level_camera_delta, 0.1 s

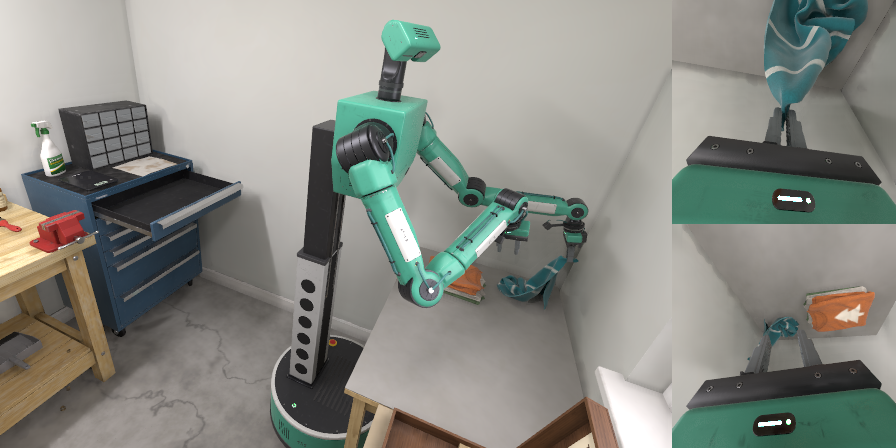R 632 566 1001, 38 89 26, -84 22 50, 40. L 1004 684 1181, 23 97 -11, 41 1 91, 8. Base. Camera 1740, 5 47 88, 99 -10 0

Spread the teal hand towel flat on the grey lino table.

R500500500 L500500500500500500498
